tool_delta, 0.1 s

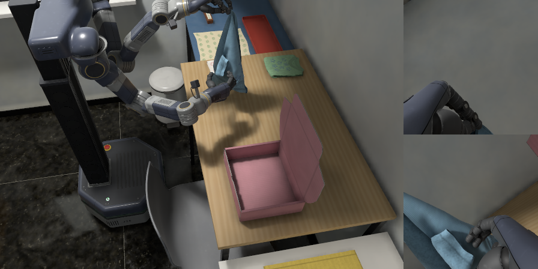R 59 921 1045, 4 9 100, 100 -1 -4, 51, tips 15 13 124, 23 80 125, 6 80 125, -10 40 66, -21 39 60. L 82 685 1116, 90 43 -2, -43 90 -7, 0, tips 13 -47 123, 22 -41 122, 6 -53 127, -10 -43 56, -22 -42 51. Base. Camera 1996, -1 78 63, 100 1 0

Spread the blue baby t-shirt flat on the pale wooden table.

R501498515500500500501t500500500i500500500m500500500r500500500l500500500 L500500500500500500501t508465477i493514491m498524484r500500500l500500500 B500500500
